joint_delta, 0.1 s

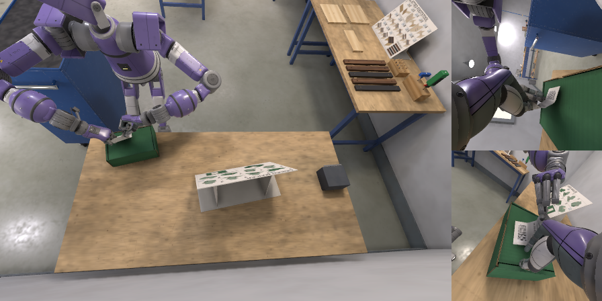R joints 111 47 -110 113 98 -33 -30, 413 -50 95, 2 5 -100, 8 100 5, 11, tips 14 28 125, 15 64 125, 6 44 74, -10 40 66. L joints 63 59 -58 122 112 -34 -103, 407 35 157, 52 -54 -66, 50 82 -28, 0, tips 15 -41 123, 17 -50 125, 6 -45 63, -10 -43 56. Torso joints 446. Base. Camera 934 433 1039, -44 9 -89, 4 100 8

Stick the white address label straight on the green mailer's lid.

R491494491494487507512489t516517495i499501501m500500500r500500500 L505505504505502497507501t509466481i507530482m500500501r500500500 B500500500
